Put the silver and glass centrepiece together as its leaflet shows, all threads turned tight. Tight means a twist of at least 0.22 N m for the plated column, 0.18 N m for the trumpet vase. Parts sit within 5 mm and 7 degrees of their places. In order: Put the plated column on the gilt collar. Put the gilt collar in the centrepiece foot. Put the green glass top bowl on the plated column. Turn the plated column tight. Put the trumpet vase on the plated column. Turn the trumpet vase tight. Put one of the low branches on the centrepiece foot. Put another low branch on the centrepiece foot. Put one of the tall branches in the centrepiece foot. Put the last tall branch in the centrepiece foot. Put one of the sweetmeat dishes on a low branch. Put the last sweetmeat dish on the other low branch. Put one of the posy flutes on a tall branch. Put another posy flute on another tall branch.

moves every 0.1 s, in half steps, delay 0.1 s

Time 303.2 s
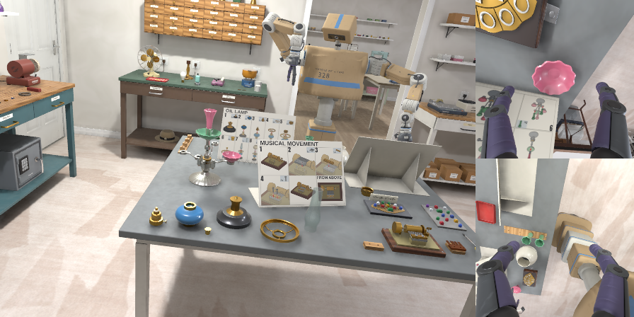C521 R591580812500600500491500600112t500435646i500564647e554501854 L763666751507597476596500528126t500575646i500426647e780562803

hold
L498496501
hold
L498500501t500495500i500505500
L499516498
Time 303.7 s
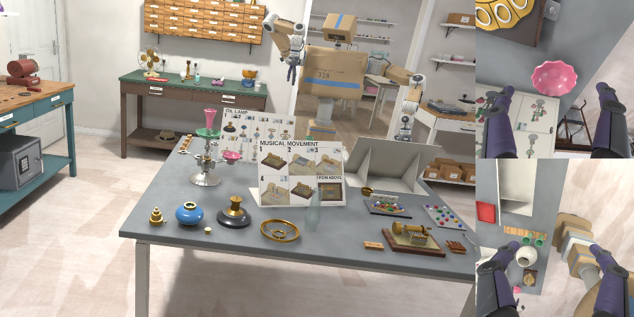C521 R591580812500600500491500600112t500435646i500564647e554501854 L763667750507597475596500527126t500575646i500426647e780563803

L502532493t500496500i500504500
L504538491t500496500i500504500
L502532491500498500500i500504500
L500526494t500497500
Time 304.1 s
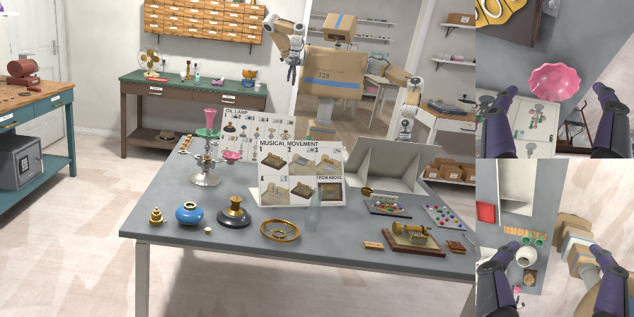C521 R591580812500600500491500600112t500435646i500564647e554501854 L764673748507597476596500527119t500569646i500433647e776567802

L499520498t500499501i500504501
L500510500t500489502i500517502
Lt500498501i500505501
Lt500490501i500515501
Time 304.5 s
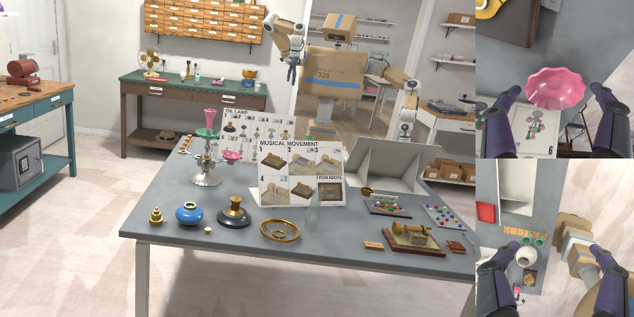C521 R591580812500600500491500600112t500435646i500564647e554501854 L764678747507597476596500528106t500563648i500440648e773571801

Lt500505498i500490498
Lt500500498i500498498
Lt500492498i500505498
Lt500487499i500508499
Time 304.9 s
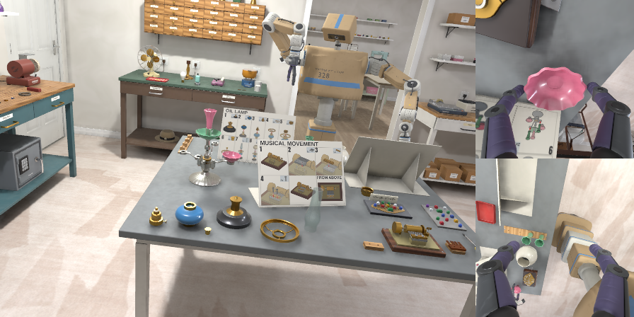C521 R591580812501600500491500600112t500435646i500564647e554501854 L764678747507597476596500528102t500561647i500442648e773571801

Lt500488499i500510499
Lt500500501i500502500
Lt500498500i500507500
L501494502t500497500i500507500
